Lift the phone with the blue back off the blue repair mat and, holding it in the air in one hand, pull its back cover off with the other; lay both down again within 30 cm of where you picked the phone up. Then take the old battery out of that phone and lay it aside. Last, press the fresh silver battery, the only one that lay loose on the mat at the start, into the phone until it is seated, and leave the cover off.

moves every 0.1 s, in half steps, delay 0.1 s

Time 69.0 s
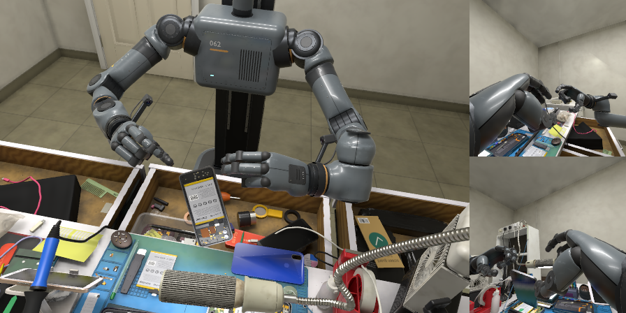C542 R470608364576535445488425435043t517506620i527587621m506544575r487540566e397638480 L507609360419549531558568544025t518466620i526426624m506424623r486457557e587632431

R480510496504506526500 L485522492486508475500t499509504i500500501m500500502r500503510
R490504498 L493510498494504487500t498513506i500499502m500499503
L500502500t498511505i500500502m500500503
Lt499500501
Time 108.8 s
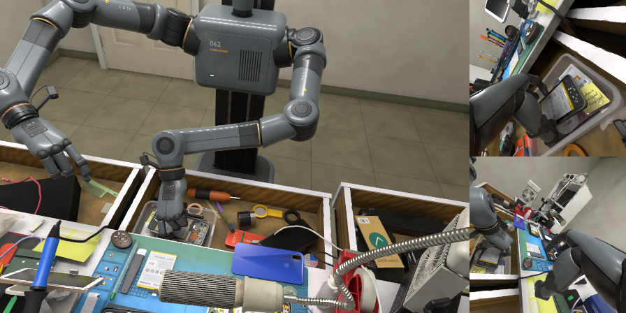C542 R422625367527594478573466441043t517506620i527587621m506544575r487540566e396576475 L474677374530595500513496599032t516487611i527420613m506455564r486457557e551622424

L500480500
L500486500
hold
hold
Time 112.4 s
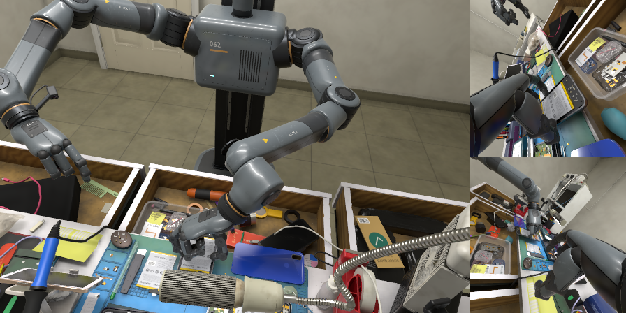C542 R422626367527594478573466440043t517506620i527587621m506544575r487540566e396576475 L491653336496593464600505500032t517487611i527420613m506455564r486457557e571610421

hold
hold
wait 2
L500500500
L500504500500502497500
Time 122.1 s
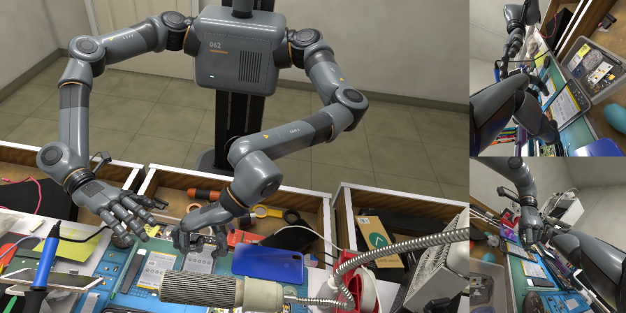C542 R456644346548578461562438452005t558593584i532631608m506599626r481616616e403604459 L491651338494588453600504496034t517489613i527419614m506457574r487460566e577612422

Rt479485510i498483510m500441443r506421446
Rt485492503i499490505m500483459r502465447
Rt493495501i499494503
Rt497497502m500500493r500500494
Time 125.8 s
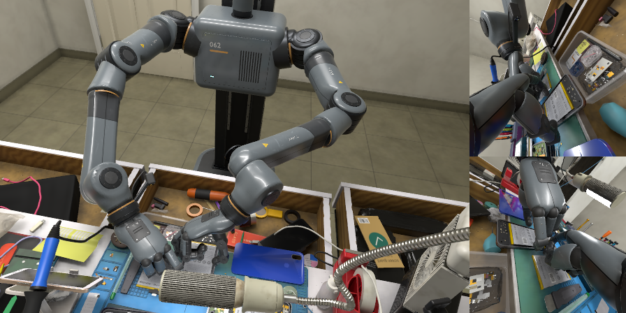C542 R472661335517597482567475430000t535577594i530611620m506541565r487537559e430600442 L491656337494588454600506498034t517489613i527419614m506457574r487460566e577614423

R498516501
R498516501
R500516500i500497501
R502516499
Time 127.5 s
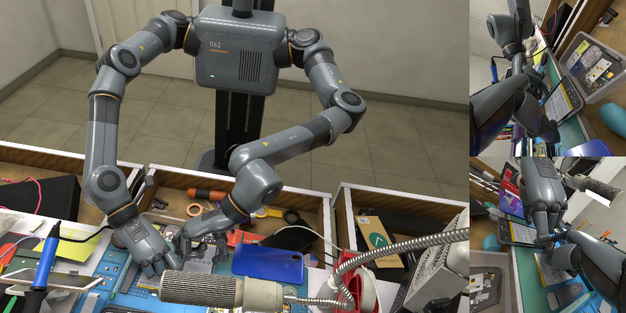C542 R472662334519596480566472430000t535577594i530612620m506541565r487537559e429602442 L491657337494588453600506498034t517489613i527419614m506457574r487460566e577615423

R501524502 L499512496
Ri499489504 L500512497
L500510497
L500512497
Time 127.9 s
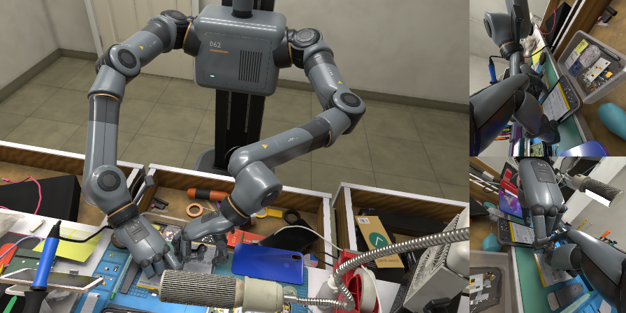C542 R472662334519596480566472430000t535577594i530611620m506541565r487537559e429602442 L491658337493588453600507498034t517489613i527419614m506457574r487460566e577615423

L500504497t500501500i500499500
Ri499489503
hold
Ri499488503
hold
Ri499488504
Ri499488504
Ri499487504
R498526501 L499506496500498500500
L499508496
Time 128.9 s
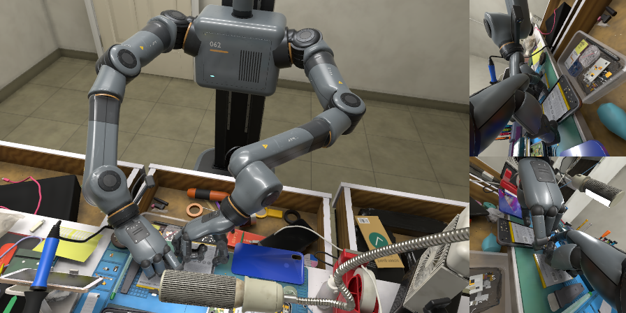C542 R473662334519596480566472430000t535577594i530611620m506541565r487537559e429602442 L491658337494588453600506499035t517489613i527418614m506457574r487460566e577615423

hold
Ri499487505 Li500500499
L500510497
hold
Ri499486504 Li500500501
Ri499487504 Lt501500500i500500501
hold
Ri499487504
hold
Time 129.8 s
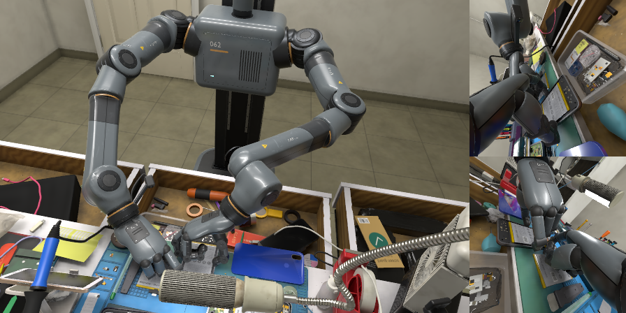C542 R473662334520596480566472430000t535577594i530610621m506541565r487537559e429602442 L491658337494588453600507499035t517489612i527418614m506457574r487460566e577615423

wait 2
Lt501499499i500501499
Lt501497499i500501500
Lt501491499i500509498m500500499r500500499
Ri499486504 L500510494t501488498i499512497m500500497r500500497
Lt500491499i499510498
Lm500500497r500500497
Ri499486503 Lt500490499i499510498m500500497r500500497
Lt501489498i499511497m500500497
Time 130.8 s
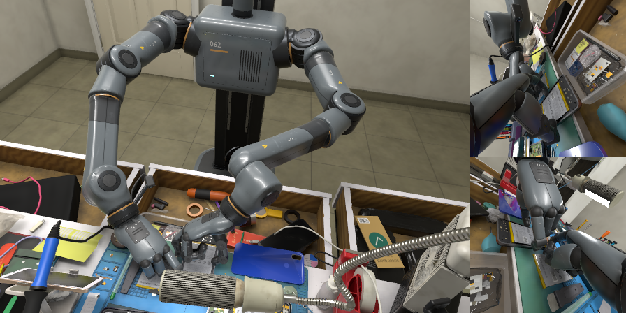C542 R473662334519596480566472430000t535577594i530610621m506541565r487537559e429602442 L491658337494588453600507500032t517487612i527420613m506457570r487460562e577616423

Lt501488498m500500497r500499498
hold
Ri499485504 Lt501487498i499513497m500499498r500499498
hold
Lt501485497i499514496m500499498r500499498
Ri498484505
L500512494t502484497i499516495m500500498r500499499
hold
Ri499485505 Lt502482497i499517495r500500499
hold
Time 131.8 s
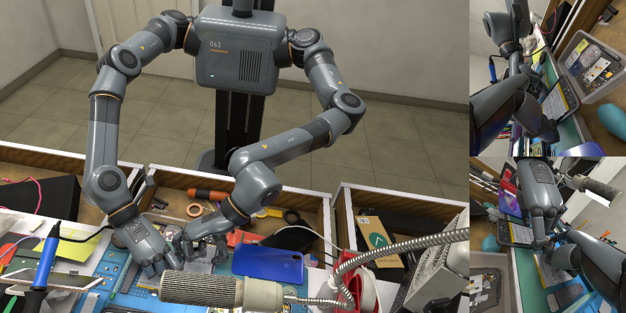C542 R473662334519596480566472430000t535577594i530610621m506541565r487537559e429602442 L491658337494588453600507500032t517487611i527420613m506456564r487458557e577616423

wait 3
Ri499486504
L499506496
L499504496
hold
L499500496
L499496496
L502486496
L503476497
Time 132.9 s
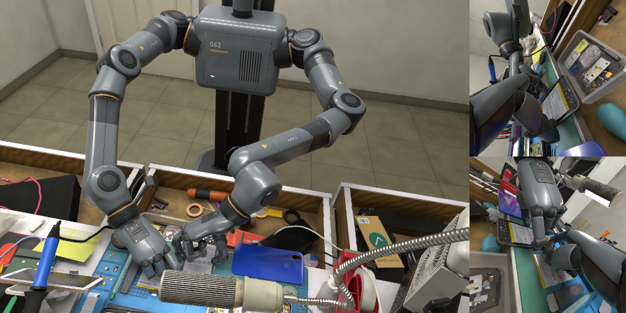C542 R473662334520596480566472430000t535577594i530610621m506541565r487537559e429602442 L491658337494588453600506500032t517487612i527420613m506456564r487458557e577615423

R498526504i499486503 L506478500
L507480502
L506484500
hold
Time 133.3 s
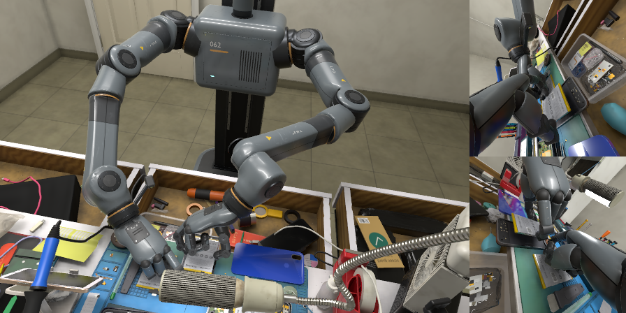C542 R473662334519596480566472430000t535577594i530610620m506541565r487537559e429602442 L493651338494588453600506499032t516487612i527420613m506456564r487458557e579613423

Ri499485504
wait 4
Ri498484505 L499506496
hold
hold
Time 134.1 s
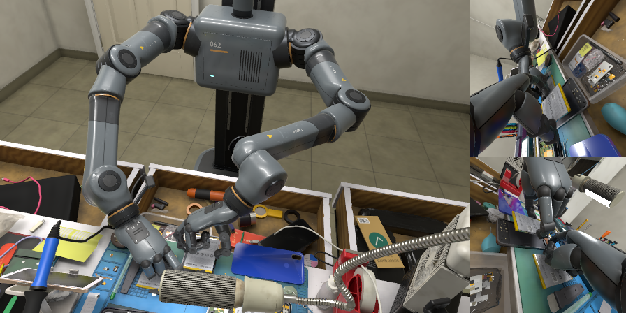C542 R473662334519596480566472430000t535577594i530610620m506541565r487537559e429602442 L493652338494588453600506499032t516487612i527420613m506456564r487458557e579613423

Ri499485504 L497504497
hold
L500502497
R495516504 L510494497500492500500
R495504504 L521486498500484500500
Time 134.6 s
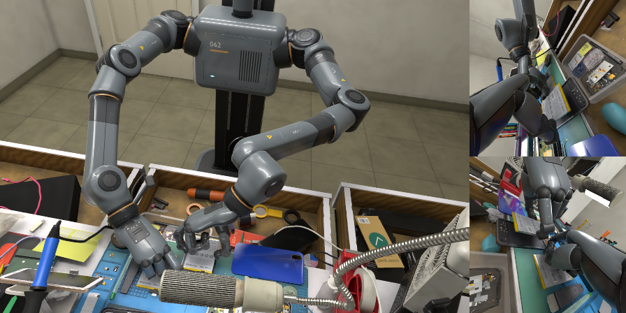C542 R473662334519596480566472430000t535577594i529609621m506541565r487537559e429602442 L494651338495588453600506502032t516487612i527420613m506456564r487458557e580613423

R494492502 L531480497503474500500
R493480504i499487504 L536476499503466500500
R493472504501496507500i499490503 L533482501500464500500
R496466501496492508500i500500501 L530492501500464500500
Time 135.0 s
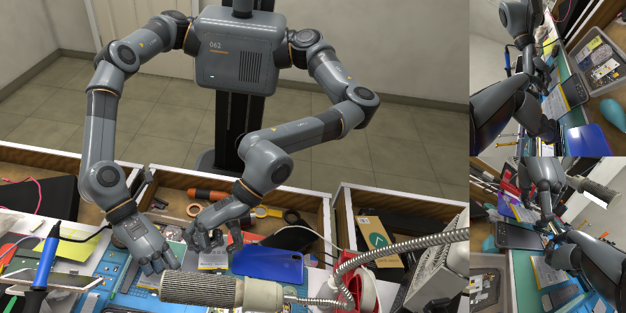C542 R471658335516597482568475431000t535577594i528596625m506541565r487537559e429598443 L501647337506589454597506525032t516487612i527420613m506456564r487458557e586611425

R500472500493490511500i501508498 L528498499500462500500e515498506
R501484502493486514500i501510497 L526498499500462500500e507498502
R501488502493486514500i501508497 L523498499500462500500e504500502
R501490502490486513500i501507497 L523500499501462502500
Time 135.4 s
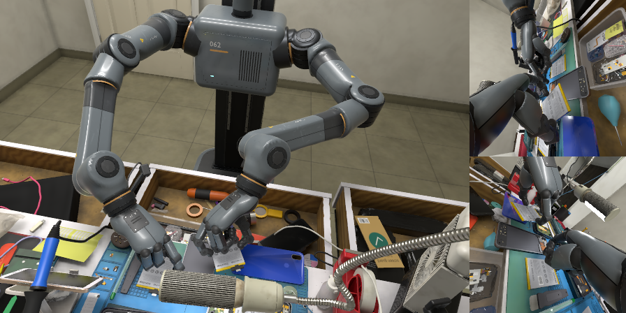C542 R471653335509597478576478438000t535577594i529605622m506541565r487537559e430594443 L507646337519589458586506551032t516487612i527420613m506456564r487458557e589610426

R501492502490486513500 L526498499501462502500
R501490502490486513500 L526498499502464499500
R501492502492484515500 L526500499502464499500t504482496m500499499r500499499
R501490502490484513500i500501500 L524500498500462500500
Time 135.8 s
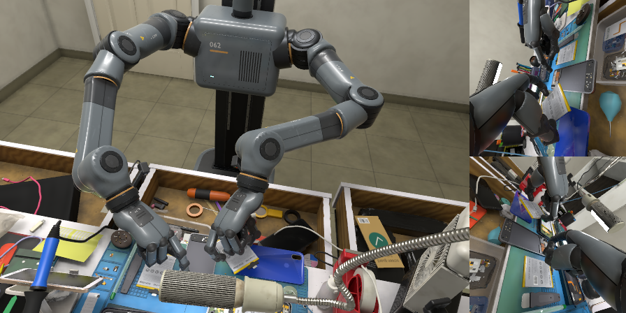C542 R471651335503596472583482447000t535577594i529609620m506541565r487537559e430593443 L513646337528589465571506571032t516487612i527420613m506455564r487458557e588611426

R501492502492486512500 L526500496500462500500
R500492503492486512500 L524498498502462499500
R501490502492486515500 L526498499502462499500
R501490502490486513500 L527498498502462499500
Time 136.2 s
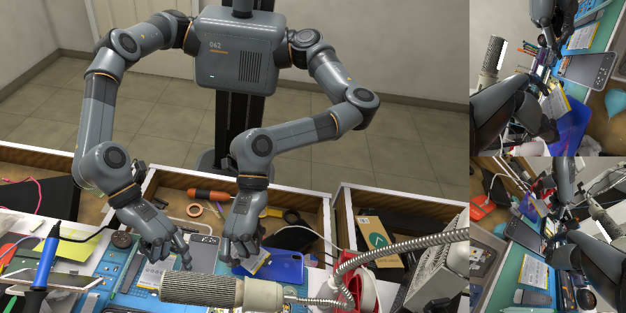C542 R471649335496594465591489459000t535577594i530610620m506541565r487537559e431591443 L520646337538590476544505590033t517487612i527420613m506455564r486457556e585612425

R503490503492486512500 L526500496500464500500e481496493
R500492503492486512500 L526500496500464500500e481494493
R498492501493488511500 L526500499502462499500e480494496
R500494500495490510500 L526500499502464499500
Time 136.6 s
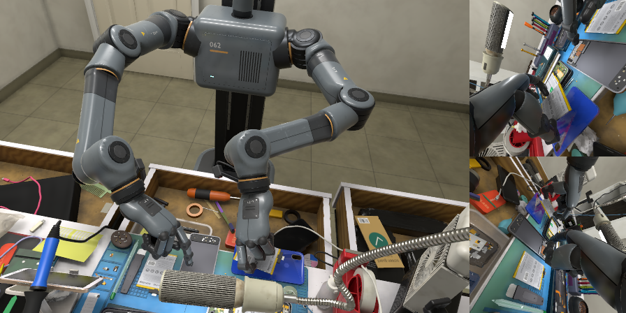C542 R471647335491591459595495469000t535577594i530610621m506541565r487537559e431589443 L526646337542590488517505598033t517487612i527420613m506455564r486457556e581611423

R501496502495494507500 L521516498500470500500
R501498502495496504500 L516534497500478500500
L510542499
L503540500
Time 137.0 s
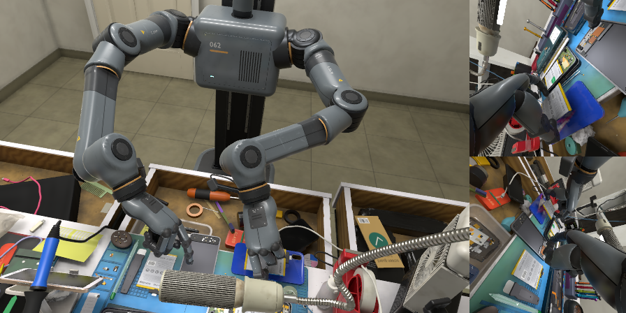C542 R471646335490589456596498473000t535577594i530610621m506541565r487537559e431588443 L529651337544590496500504600033t517487612i527420613m506455564r486457556e578613423

L498524501500500500500
hold
hold
hold
hold
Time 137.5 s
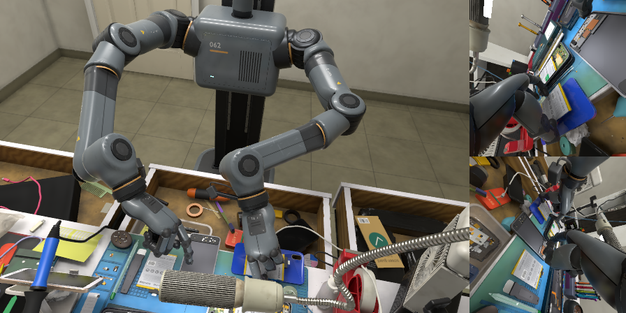C542 R471647335490589456596498473000t535577594i530610621m506541565r487537559e431588443 L529655337544590496500504600033t517487612i527420613m506455564r486457556e578615423

hold
L503496503
L503494503
hold
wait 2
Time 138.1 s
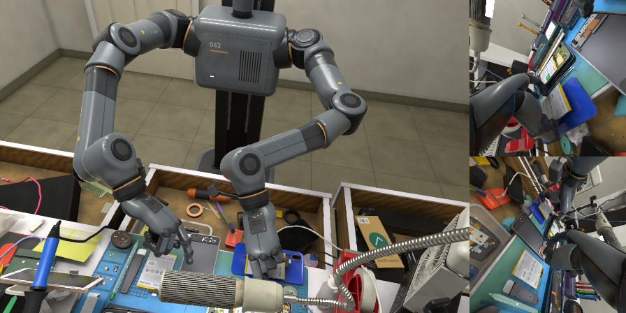C542 R471647335490589456596498473000t535577594i530610621m506541565r487537559e431588443 L530655337544590496500504600033t517487612i527420613m506455564r486457556e578615423

L500500503
L501504504500498500500
L501506504
L501506504
L500506503
